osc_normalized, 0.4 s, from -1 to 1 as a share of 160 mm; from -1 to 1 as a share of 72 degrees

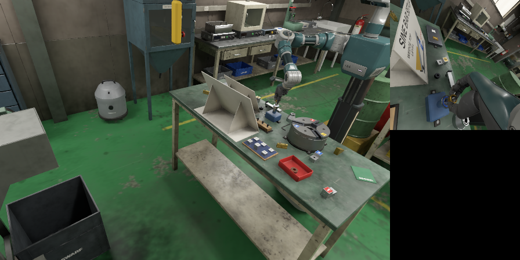R 470 -160 961, -1 0 -100, -57 -82 1, 14, tips 15 30 124, 24 58 126, 6 60 125, -10 42 56, -22 42 51. Base. Camera 1586 724 1618, -42 -70 -58, -88 47 6

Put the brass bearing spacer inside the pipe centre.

[-0.003, -0.003, -0.083, 0.008, -0.001, 0.272, 1.00, 0.000, 0.000, 0.000, 0.000, 0.000, 0.000, 0.000, 0.000, 0.000, 0.000, 0.000, 0.000, 0.000, 0.000, 0.000, 0.000, 0.000, 0.000]
